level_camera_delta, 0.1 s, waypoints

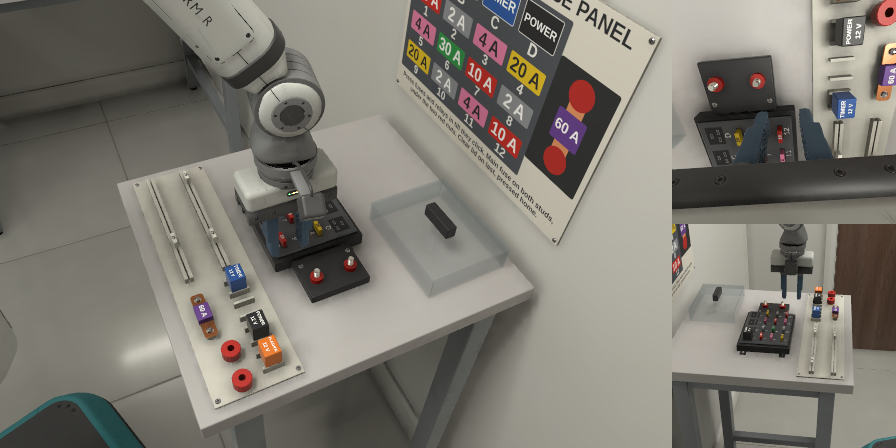R -35 552 489, 0 100 1, -90 1 -44, 30. Camera 626, 4 73 68, 100 -5 0

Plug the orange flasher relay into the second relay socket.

R493500424499499501499
